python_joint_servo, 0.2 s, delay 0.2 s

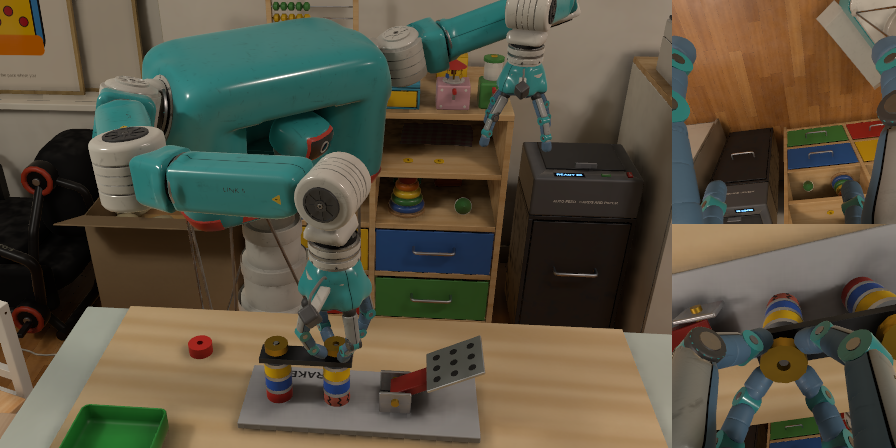R joints 96 40 -71 57 94 -96 -139, 608 -206 109, -1 0 -100, -100 6 1, 24, tips 0 -19 123, 18 0 123, 0 19 123, -19 0 122. L joints 93 91 -60 126 -65 98 -31, 353 322 182, 0 0 -100, 0 -100 0, 126, tips 0 73 123, 73 0 123, 0 -73 123, -73 0 123. Torso joints 298. Camera 1215 -562 684, -75 44 -50, 52 86 -2
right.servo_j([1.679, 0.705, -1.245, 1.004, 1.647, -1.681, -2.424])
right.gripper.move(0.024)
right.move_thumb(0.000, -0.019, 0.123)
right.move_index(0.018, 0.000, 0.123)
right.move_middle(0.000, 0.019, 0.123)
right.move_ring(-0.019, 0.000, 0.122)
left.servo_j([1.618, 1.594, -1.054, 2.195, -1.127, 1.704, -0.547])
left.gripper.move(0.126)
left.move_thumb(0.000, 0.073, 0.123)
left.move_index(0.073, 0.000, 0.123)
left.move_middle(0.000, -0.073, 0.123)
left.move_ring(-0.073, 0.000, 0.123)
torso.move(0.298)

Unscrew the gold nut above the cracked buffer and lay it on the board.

right.servo_j([1.688, 0.708, -1.253, 1.010, 1.651, -1.679, -2.907])
right.gripper.move(0.031)
right.move_thumb(0.000, -0.023, 0.123)
right.move_index(0.023, 0.000, 0.123)
right.move_middle(0.000, 0.023, 0.124)
right.move_ring(-0.023, 0.000, 0.123)
left.servo_j([1.624, 1.595, -1.050, 2.192, -1.122, 1.709, -0.547])
torso.move(0.295)
